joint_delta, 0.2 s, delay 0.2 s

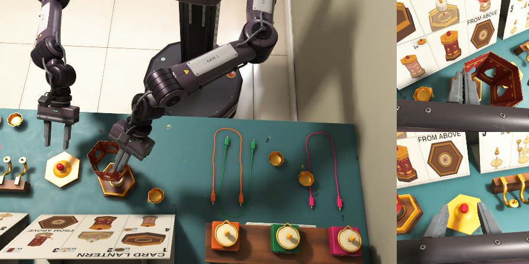R joints 39 45 -33 93 -38 -42 -106, 700 -257 925, 81 6 -59, 9 -100 2, 46. L joints 92 11 -83 57 -56 -15 -69, 744 -30 1012, 60 -30 -74, -35 -93 9, 1. Torso joints 672. Camera 1007 241 2035, -37 -7 -92, -24 97 2

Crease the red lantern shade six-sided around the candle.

R517471495461485483514500 L473496457505568461461499
